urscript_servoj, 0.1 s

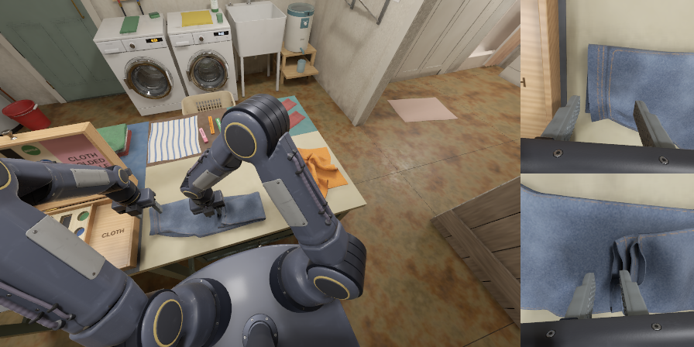R joints -43 58 -3 101 -23 39 61, 365 74 866, 0 -4 -100, 1 -100 4, 28. L joints -5 30 -22 112 -14 36 -3, 413 297 907, 0 0 -100, 1 -100 0, 62. Torso joints 554. Base. Head -16 56. Camera 42 -19 1556, 54 -16 -83, -28 -96 0
servoj([-0.7511, 1.0117, -0.0497, 1.7593, -0.4092, 0.6735, 1.0700]) # right
rq_move(191) # right
servoj([-0.0847, 0.5257, -0.3896, 1.9509, -0.2478, 0.6281, -0.0446]) # left
rq_move(111) # left
set_torso([0.554])
set_base([0.000, 0.000, 0.0000])
set_head([-0.2824, 0.9709])

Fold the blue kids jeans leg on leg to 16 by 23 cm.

servoj([-0.7497, 0.9889, -0.0283, 1.7483, -0.3915, 0.6902, 1.0613]) # right
set_base([0.000, 0.000, 0.0001])
